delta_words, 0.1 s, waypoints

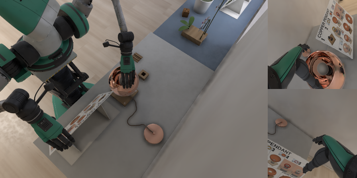R -246 723 161, 1 100 0, 78 -1 -63, 96, tips 15 -12 123, 21 106 124, 4 106 125, -13 107 122, -28 104 102. L -2 847 513, 0 100 0, -10 0 99, 96, tips 15 31 111, 21 -125 111, 4 -126 113, -13 -125 110, -28 -115 94. Base. Camera 1100, 6 89 45, 100 -6 0

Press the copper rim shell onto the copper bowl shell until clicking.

R right 1 down 2 near 1 tipleft 1t500500500 L right 5 down 25 near 20 tipaway 0t500501500i500501500m500501500r500499500l499495495 B500500500
